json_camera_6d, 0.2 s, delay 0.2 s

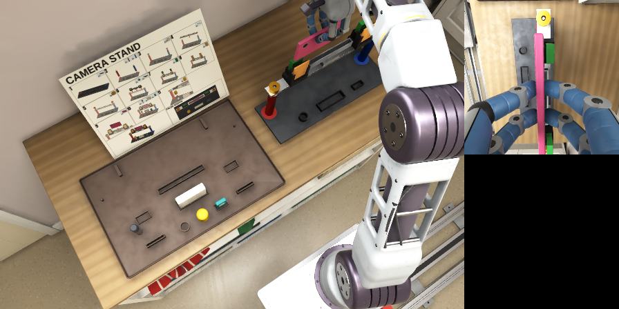R 222 -300 916, -1 34 94, -54 -79 29, 2, tips 18 -10 146, 18 8 146, -18 8 146, -18 -10 146. Camera 1097, 0 -34 -94
{"arm": {"position": [0.222, -0.300, 0.916], "rotation": [-0.844, 0.500, -0.193, -0.536, -0.795, 0.285], "gripper": 0.002, "thumb": [0.018, -0.010, 0.146], "index": [0.018, 0.008, 0.146], "middle": [-0.018, 0.008, 0.146], "ring": [-0.018, -0.010, 0.146]}}

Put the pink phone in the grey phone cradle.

{"arm": {"position": [0.278, -0.320, 0.983], "rotation": [-0.845, 0.502, -0.186, -0.535, -0.796, 0.284], "gripper": 0.000, "thumb": [0.018, 0.009, 0.136], "index": [0.018, -0.020, 0.130], "middle": [-0.018, -0.020, 0.130], "ring": [-0.018, 0.016, 0.131]}}
